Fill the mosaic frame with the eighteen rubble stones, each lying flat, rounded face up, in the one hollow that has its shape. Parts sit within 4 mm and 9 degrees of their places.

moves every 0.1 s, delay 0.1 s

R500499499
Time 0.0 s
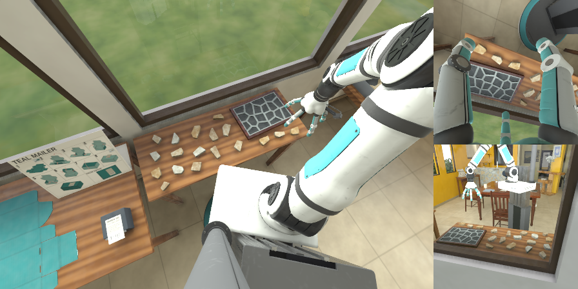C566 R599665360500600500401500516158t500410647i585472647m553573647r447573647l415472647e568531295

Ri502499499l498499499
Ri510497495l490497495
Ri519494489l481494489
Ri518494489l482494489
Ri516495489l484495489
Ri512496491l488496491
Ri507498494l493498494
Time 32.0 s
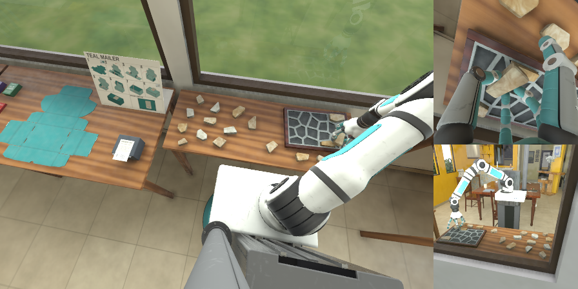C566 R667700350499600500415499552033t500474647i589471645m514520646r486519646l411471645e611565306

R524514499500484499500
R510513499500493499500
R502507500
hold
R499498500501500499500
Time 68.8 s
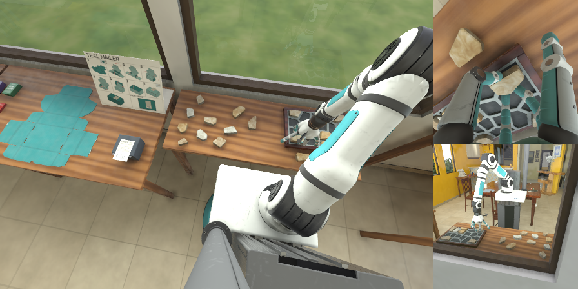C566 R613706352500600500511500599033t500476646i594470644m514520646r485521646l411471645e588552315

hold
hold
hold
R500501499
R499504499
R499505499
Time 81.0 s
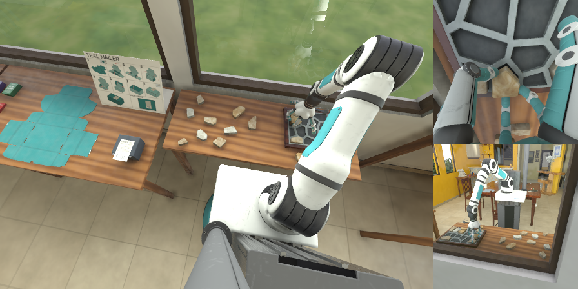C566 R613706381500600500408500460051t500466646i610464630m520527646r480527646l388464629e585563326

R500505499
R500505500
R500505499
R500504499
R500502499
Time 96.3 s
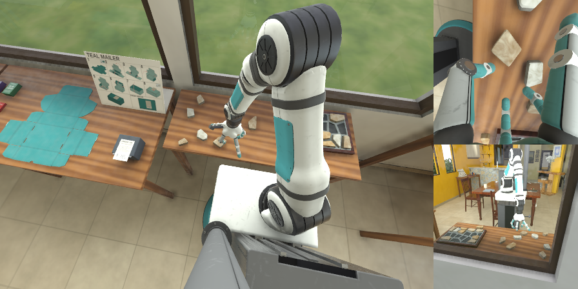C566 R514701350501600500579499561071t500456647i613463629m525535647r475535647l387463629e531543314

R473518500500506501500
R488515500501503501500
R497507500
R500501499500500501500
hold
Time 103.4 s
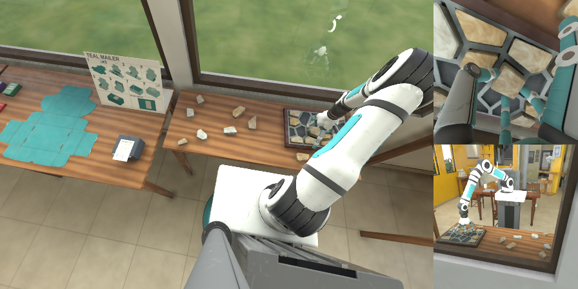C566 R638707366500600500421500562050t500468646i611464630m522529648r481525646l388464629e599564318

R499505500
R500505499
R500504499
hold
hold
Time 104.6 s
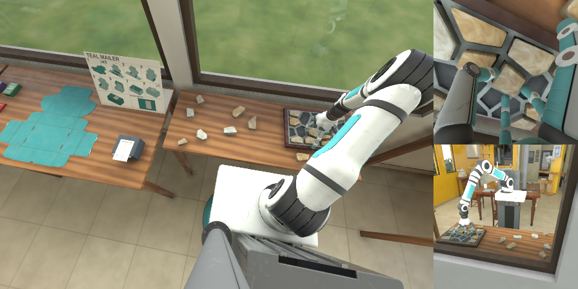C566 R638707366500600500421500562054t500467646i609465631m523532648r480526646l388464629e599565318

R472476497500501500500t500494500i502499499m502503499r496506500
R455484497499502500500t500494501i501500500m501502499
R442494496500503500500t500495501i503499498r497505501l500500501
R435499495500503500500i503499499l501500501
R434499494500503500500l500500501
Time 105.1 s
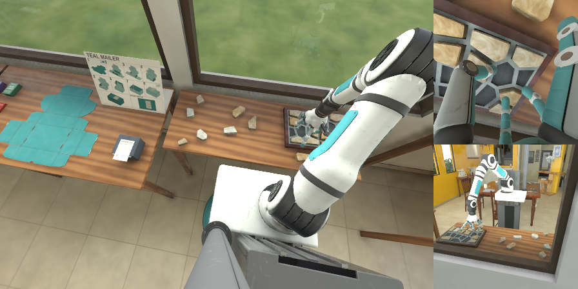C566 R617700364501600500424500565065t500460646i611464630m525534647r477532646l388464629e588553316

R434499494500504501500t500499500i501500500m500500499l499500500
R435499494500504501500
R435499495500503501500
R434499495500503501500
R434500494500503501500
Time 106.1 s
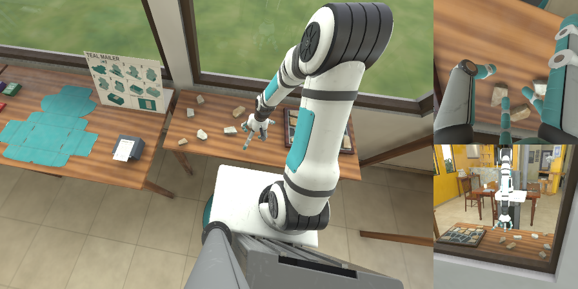C566 R546700358501600500433501574066t500459647i613464630m524534646r476533647l387463629e550543318

R434499495500504501500
R434500495500503501500
R435500495500503502500
R435499495500503502500
R435499495500503501500
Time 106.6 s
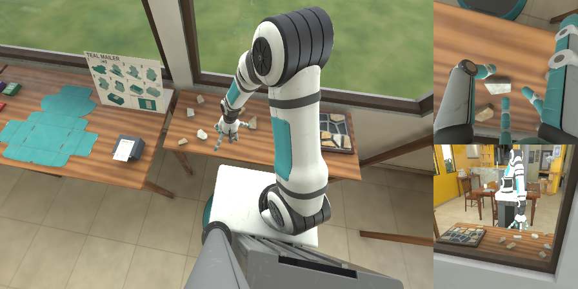C566 R507700355501600500438500579066t500459647i613464630m524534646r476533647l387463629e525545314

R434499495500503501500
R434499496500503501500
R434499496500503501500
R434499495500503501500
R436501495500504501500
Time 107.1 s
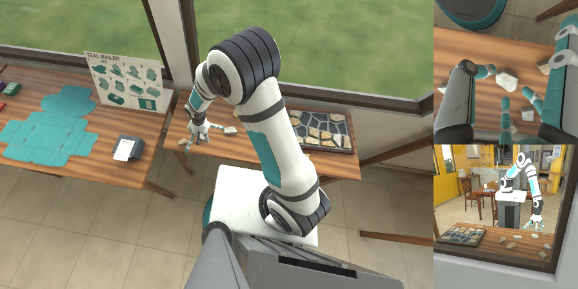C566 R475700352501600500443500582066t500459647i613464630m524534646r476533647l387463629e511550311

R444509496500503501500
R455516496500502501500
R472517497
R487514499
R497508500
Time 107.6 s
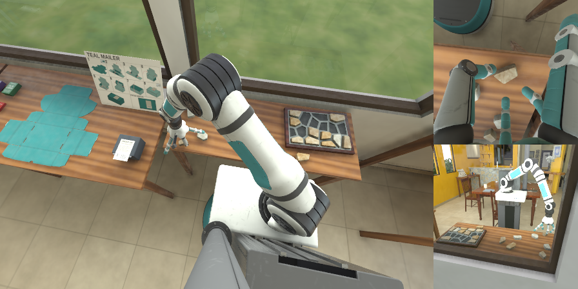C566 R451707350501600500446501584066t500459647i613464630m524534646r476533647l387463629e496562309

R500502499500500501500
R501499499
hold
R501500499t500502500m499499500r502498499
R500506498500503500500t500505500m497497500r504495499
R500512498500504500500r503496500
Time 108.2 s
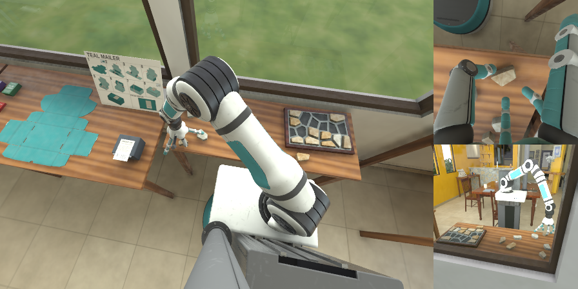C566 R451708350500600500446500584066t500459647i613464630m524534646r476532647l387463629e496563310

R500512498500503501500t500505500m498497500r503496500
R500509499t500505500m498496500r502497500
R501505499t500505500m498496500r503496500
R501501499t500505500r503496500
Rt500505500m497497500r503496500
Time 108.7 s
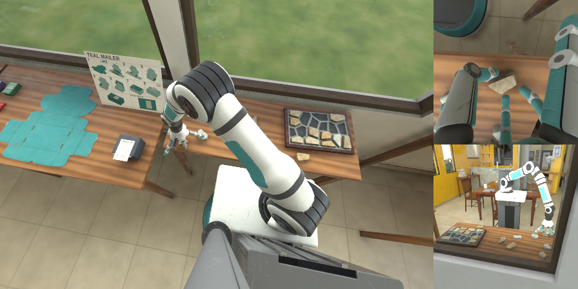C566 R450714350500600500450500587051t500467647i613464630m521529646r481527646l387463629e494567311

Rt500505500m497497500r503496500
Rt500505500m498497500r503496500
Rt500505500m498496500r503496500
Rt500505500m498496500r503496500
Rt500499500m498497500r503496500
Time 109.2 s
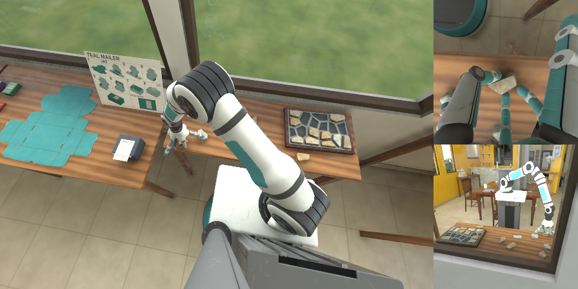C566 R450714350500600500450500587038t500475647i613464630m518525646r485521647l387463629e494567311

Rt500499500m497497500r500499500
Rm497497500
Rm497497501
Rm497496501
Rm497496500
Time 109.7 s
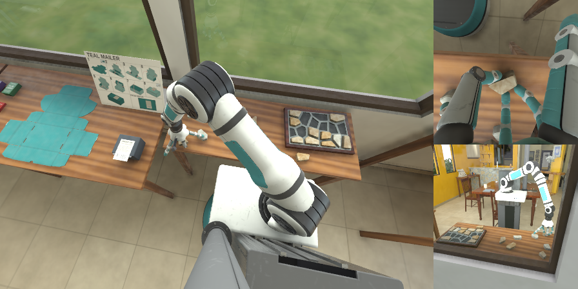C566 R450714350500600500450500587033t500474647i613464630m514520647r486520647l387463629e494567311

Rm497495500
Rm496494499
Rt500507497i499500500m496495497r504495498l501501501
Rt500514494i496501503m494491494r507491495l504501504
Rt500519490i494502505m492488491r510487492l507502506
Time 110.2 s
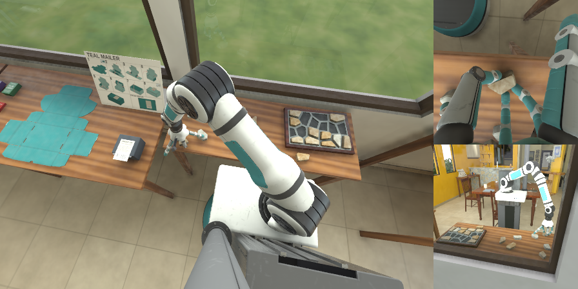C566 R450714350500600500450500587029t500474647i612464630m511516647r486519647l387463629e494567311

Rt500517491i494502505r507489493l506502505
Rt500517491i494502505m494487492r505488494l506502505
Ri494502505m495486493l506502505
Ri494502504r504489495l506502505
Ri494502504m496486493l506502505
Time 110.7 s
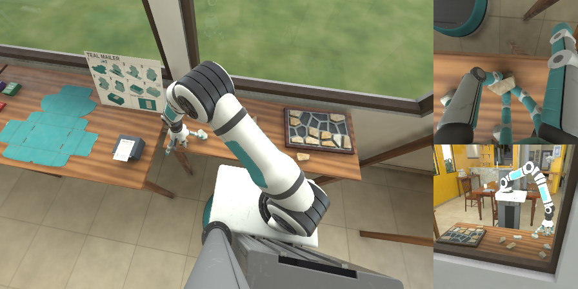C566 R450714350500600500450500587024t500477646i604466636m509516646r490517645l393465635e494567311

Ri493502504r503488495l506502505
Ri493502504
R500498499i493502504
R500490499i493502504m496485492
R502481499
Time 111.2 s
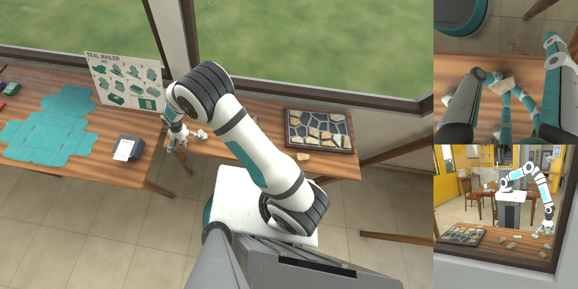C566 R450713350500600500450500587024t500477646i594470643m509515646r490517645l398467638e494566310

R509471500500503500500
R519466501500507500500m497485492r502487494
R535475503500512500500
R549488504500518500500
R558496505500521500500
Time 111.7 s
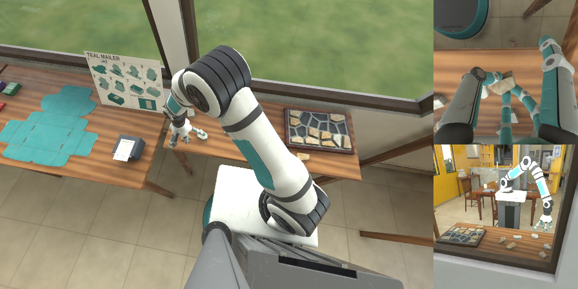C566 R458700351500600500459500591024t500477646i590471645m509515646r490516645l401468641e502555309

R561497505500523500500i499500500m498485493r501487494
R563498505500523500500
R563499505500523499500
R563499505500523499500
R563499505500523499500m499485493r500487495
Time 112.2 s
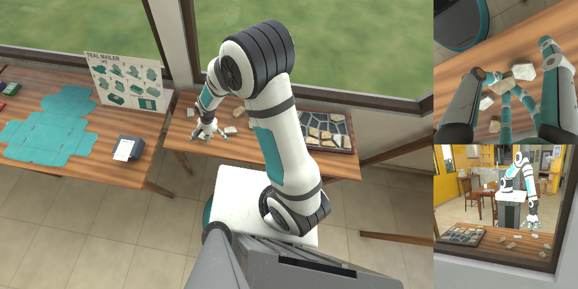C566 R491700354499600500500500600024t500476646i589471645m510515646r489516645l401468641e517547313

R563499505500523499500
R563499505500523500500
R563499505500523500500
R563499505500523499500
R562499505501523499500m500485493r499487494
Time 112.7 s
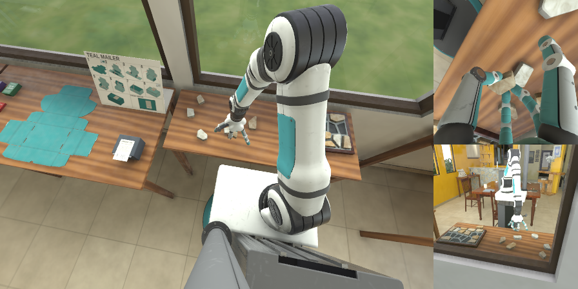C566 R524700358499600500543501590024t500476646i589471645m510515646r489516645l401468641e536544317

R562499505501523499500
R563499505500522499500
R563499505500522499500
R563499506500523499500t500519490m501485494r498488496
R563499506500523499500
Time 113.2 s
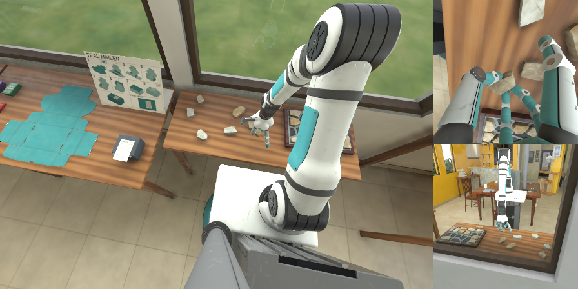C566 R558700361499600500576501565024t500476647i589471645m510514646r489515645l401468641e555544319

R563499506500523499500
R563499506500523499500
R563499506500523499500
R561500506500522499500
R551506505500518499500m501485494r497487496
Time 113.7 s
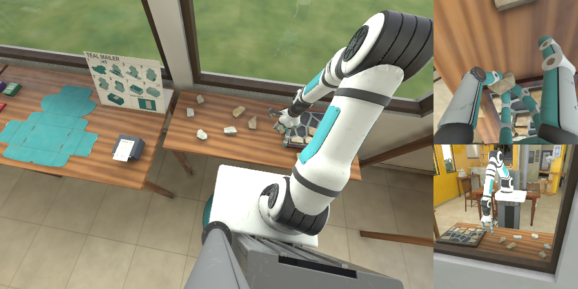C566 R591700365499600500597500526024t500476646i589471645m510514646r489516645l401468641e574548318

R538512503500514499500
R522515502500508499500
R509513501500503499500
R502507499
R500501499m502485494r496487495
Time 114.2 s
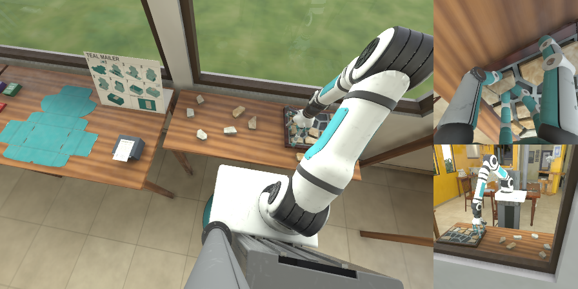C566 R609706367500600500600500504024t500476647i589471645m510514646r489515646l401468641e584556321

hold
hold
hold
hold
R499499499m503485494
hold
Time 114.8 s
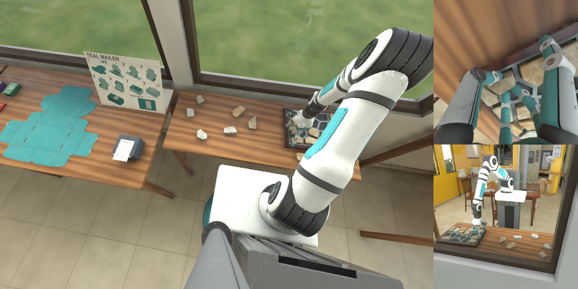C566 R609706367500600500600500504024t500476647i589471645m510514646r489515645l401468641e584556321

hold
R500499500
hold
hold
R501501499500497501500t501520489r495488496
R502503498500494501500
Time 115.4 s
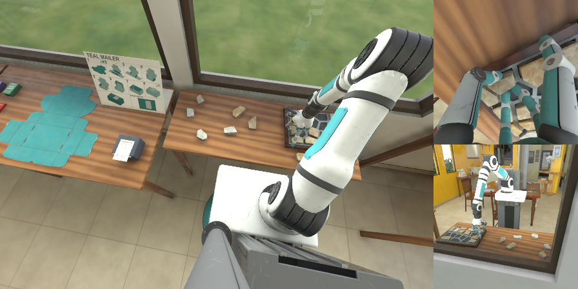C566 R609707367500600500600500504024t500476647i589471645m510514646r489515645l401468641e584556321

R502505498500495500500
R501506499
R500506500
R500504499
R500502499
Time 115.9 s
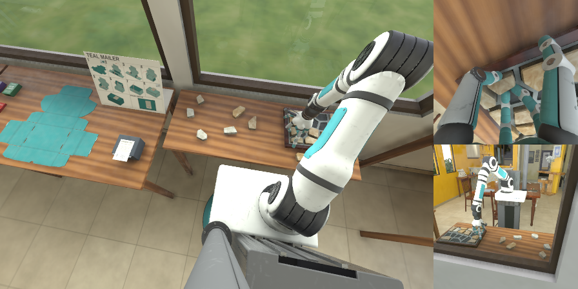C566 R609710367500600499599500511024t500476647i589471645m510514646r488515645l401468641e585558322

hold
hold
R500498499t501515492m499492496r499493497l499500499
Rt500505498m501496499r499497499l499500500
R500498500t500499500m501500500r499500500
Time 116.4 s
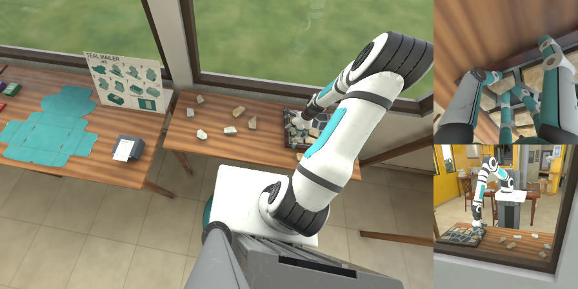C566 R609710366500600500599500510024t500476647i589471645m510514646r488516645l402468641e585559323

R500497500m501500500
R500492499m501500500r499500500
R498486499t500500499m501501500r499501500l501500501
R489478501t500498500m503502500r498503500l500500501
R478474504t500493499i508497496m506507500r495507500l496498497
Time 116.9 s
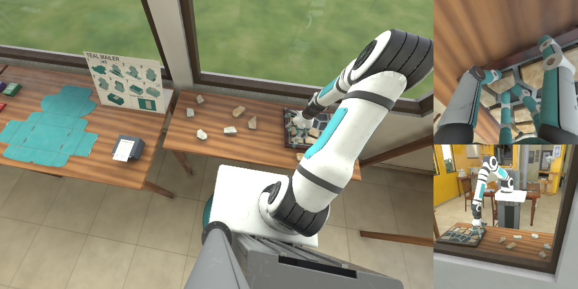C566 R608706367500600500599500510029t500474647i589471645m511516647r487517646l401468641e583555320

R462481508t500491500i515495491m509511500r493509501l493498494
R448492510500499500500t500489500i516495490m509512500r492511501l491497493
R440499512i514496490m507510500r494509501l493498494
R438500513t500496500i511497492r496506500l494498495
R438499513500499501500t500499500l495498496
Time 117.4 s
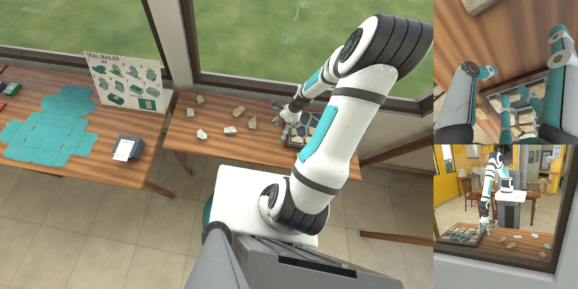C566 R587700371501600500599499511056t500462647i604466636m520528646r479528647l395466636e571550321

R438499513t500501500i505498496l493498494
R438499513m501501500
R438499512501499501500
R439499513
R439499513500499501500
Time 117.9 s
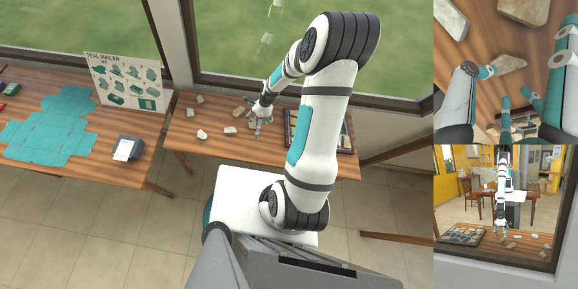C566 R553700378501600500599499513061t500462647i612463630m522531646r478531646l388464630e552550325

R439499513
R438499513500499501500
R438499513
R439500512
R439499512501499501500
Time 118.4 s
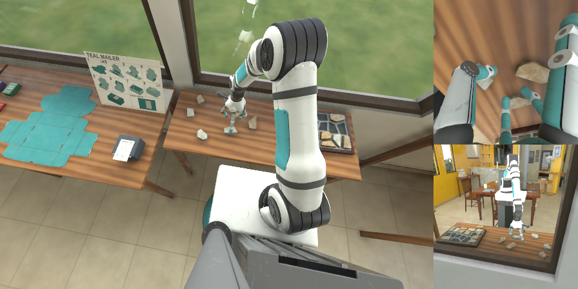C566 R516700386501600500599500514061t500462647i612463630m523531646r478531646l387463629e531557327

R439499513
R439499513
R439499513500499501500
R438499513
R440501512
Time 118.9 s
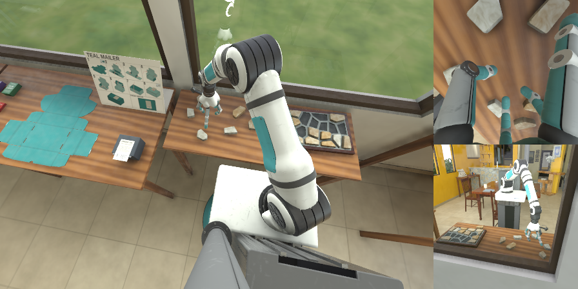C566 R482700393500600500599500516061t500462647i612463630m523531646r478531646l387463629e514568328

R448508510500499500500
R459516508
R475517505
R489513502
R498507500
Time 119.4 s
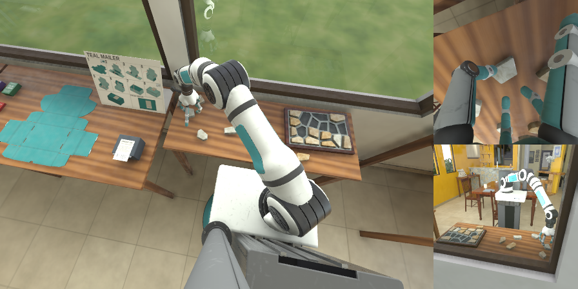C566 R461706398501600499599499516061t500462647i612463630m523531646r478531646l387463629e505582329

R500502499501500501500
hold
hold
R501498499
R501499499t500502500m499499500r501499500
R501505498t500505500m497496500r503496500
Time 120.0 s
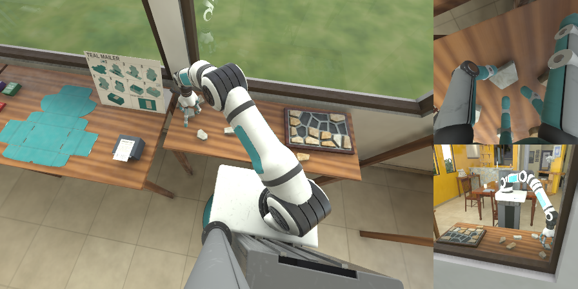C566 R460708398500600500599500516061t500462647i612463630m523531646r478531646l387463629e505584330

R501512497t500505500
R501513498t500505500m497496500r503496500
R501509499t500505500m497496500r503496500
R501504499t500505500m497496500r503496500
Rt500501500m497496500r503496500
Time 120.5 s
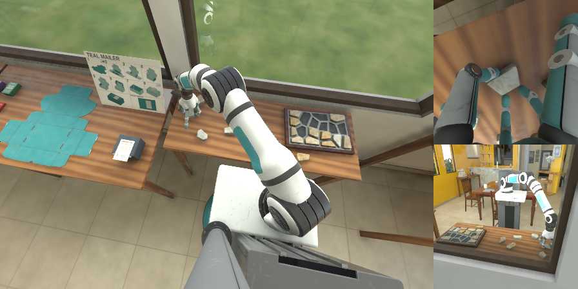C566 R460713398500600500599500516049t500468647i612463630m519527646r481527646l387463629e504587330

Rt500499500m497496500r500499500
Rt500502499m500499500r500499500
Rt500510497i499501501m497496498r503495498l501500501
Rt500517493i496502504m494491495r507490495l504501504
Rt500520491i493502506m492488493r509487493l507502506
Rt500518491i494502505m493487493r508486493l507502506
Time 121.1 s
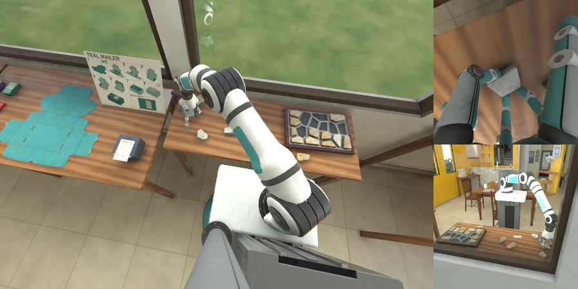C566 R460714398500600500599500516042t500471647i610464631m516524646r483525646l389464631e504587331

Ri494502505l506502505
Ri494502505l506502505
Ri494502505l506502505
hold
hold
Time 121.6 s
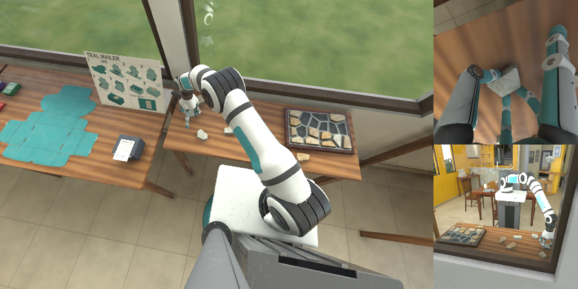C566 R460714398500600500599500516041t500472646i601467639m516524646r484524646l399467639e504587331

hold
R501498498
R501497498m494486494r506485494
hold
R501498499
hold
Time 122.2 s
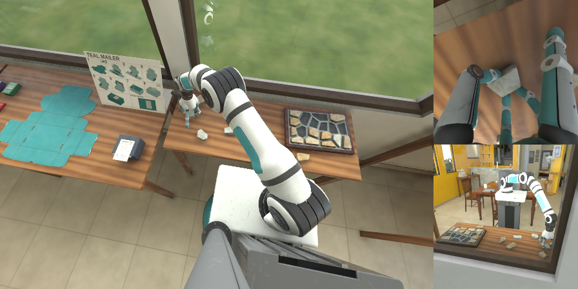C566 R460713397500600500599500516041t500471646i600468640m516523646r484524646l400467640e504587330

hold
Ri503499497m495486494r505485494l497499497
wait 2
Ri503499497l497499497
Ri504499496r506486493l496499496
Ri505498496l495499496
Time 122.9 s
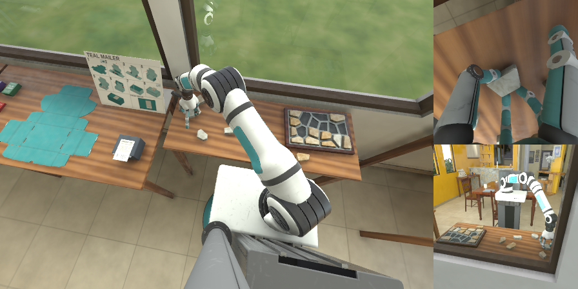C566 R460713397500600500599500516041t500471646i603467637m516523646r484524646l397467637e504587330

Ri506498495l494498495
hold
hold
R501488499
R502477499
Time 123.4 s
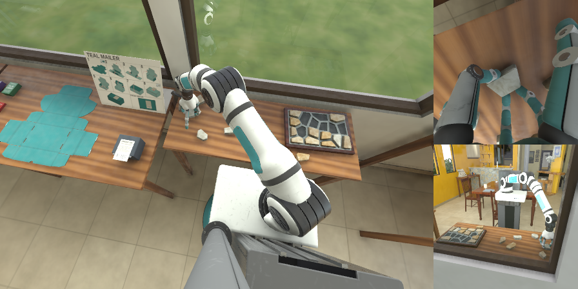C566 R460713397500600500599500516041t500471646i609465632m516523646r484523646l391465632e504587330

R510467498500501500500
R522466496500502500500
R540475495500504500500
R555488494500505500500
R563496493500506500500
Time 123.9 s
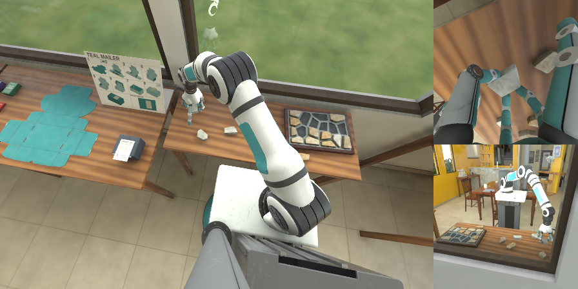C566 R473700396500600500599500512041t500471646i609465632m516523646r484523646l391465632e513569328

R565498492500506500500
R566499492500506500500
R566498492500506500500
R566498492499507499500
R566498492499507499500
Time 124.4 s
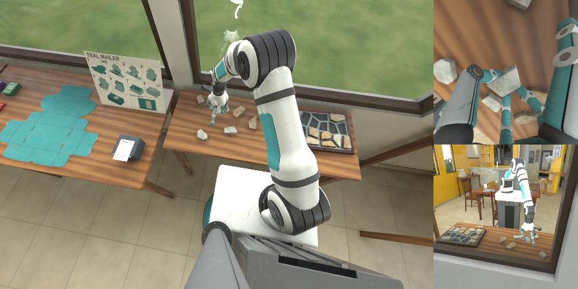C566 R507699393499600500600501501041t500471646i609465632m516523646r484523646l391465632e530559329

R565499492500506499500
R566499492500506500500
R566499491500506500500
R566498491500506499500
R566499492500506499500
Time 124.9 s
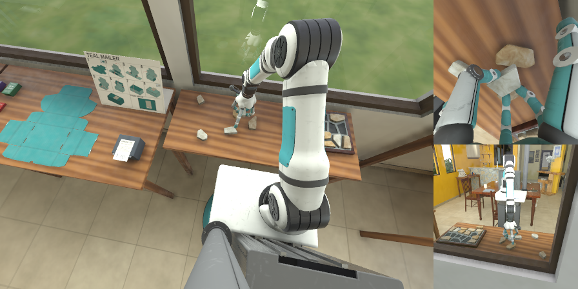C566 R543699389499600500599501489041t500471646i609465632m516523646r484523646l391465632e549554328

R566499493500506499500
R566499492500506499500
R565498492500506499500
R565498492500506500500
R566499492500506500500
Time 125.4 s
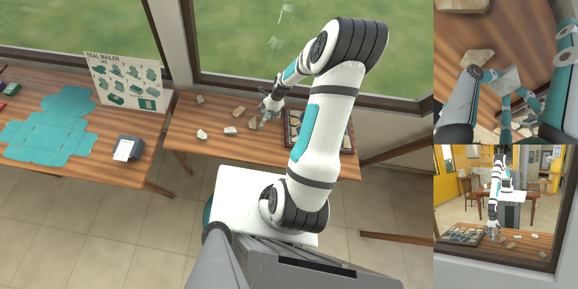C566 R575699386500600500598500479041t500471646i609465632m516523646r484523646l391465632e564554327

R567499492500506499500
R566499492500506499500
R565498492500506499500
R565498493500506499500
R565499492500506499500
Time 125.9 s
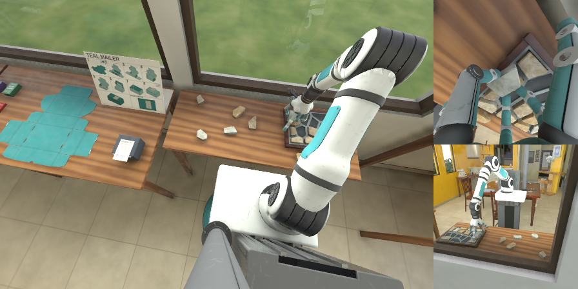C566 R610699383500600500595500468041t500471646i609465632m516523646r484523646l391465632e582558324

R563500493500506500500
R554506493500506500500
R542512495500504499500
R524514497501502499500
R510512498501501499500
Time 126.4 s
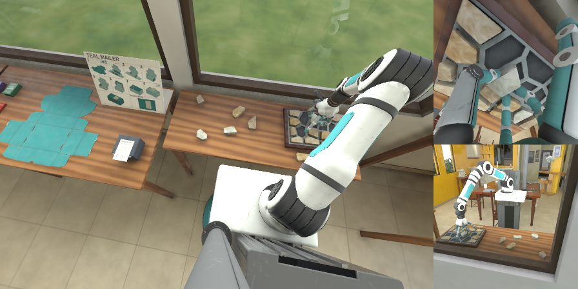C566 R641702380499600500591501458041t500471646i609465632m516523646r484523646l391465632e597568322

R502507498
hold
hold
hold
hold
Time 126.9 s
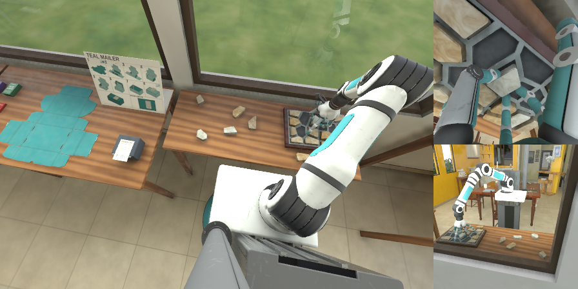C566 R644706380500600500591500458041t500471646i609465632m516523646r484523646l391465632e599571322

hold
R499499500
R498499500
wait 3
R500501499
R500504499500501500500
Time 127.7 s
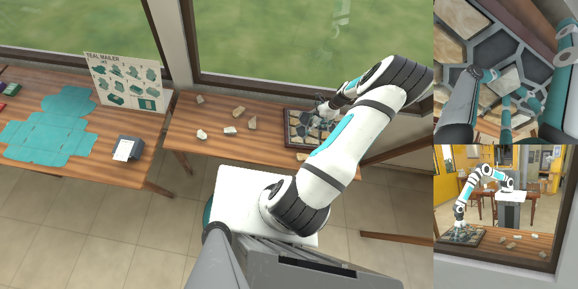C566 R643706380500600500591500458041t500471646i609465632m516523646r484523646l391465632e599571322

R499506499
R499506499
R499505499
R500504499
hold
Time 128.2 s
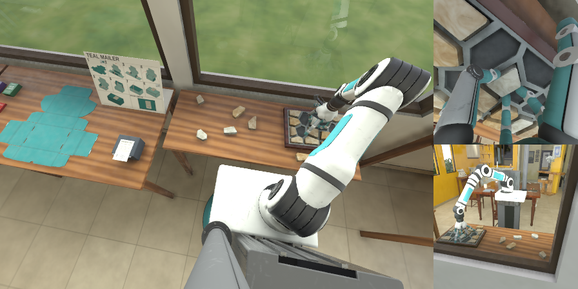C566 R643710380500600500590500457041t500471646i609465632m516523646r484523646l391465632e600574323

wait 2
Rt500514494i502499498m496490496r504490495l498499498
R499498499t500505498i501500499m499496499r501496499l499500499
Rt500499500i499500500m500501500r500501500l501500500
R500496499i499500501l501500501
R500491500m501501500r499501500
R498485500500499500500t500500499
